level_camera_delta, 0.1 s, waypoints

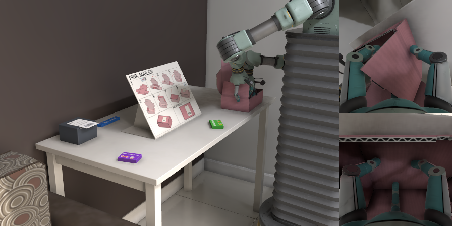R 427 596 2128, -1 100 0, -87 -1 -50, 75, tips 0 -46 147, 36 26 147, -41 24 147. L 376 525 2005, 21 91 37, -45 42 -79, 70, tips 0 44 147, 37 -21 146, -37 -21 147. Base. Camera 1373, 0 30 95, 100 0 0

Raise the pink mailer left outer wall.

R506516500501499498484t500507500i506492502m505497500 L490470460500500500459t500482496i480512494m521512494 B500500500
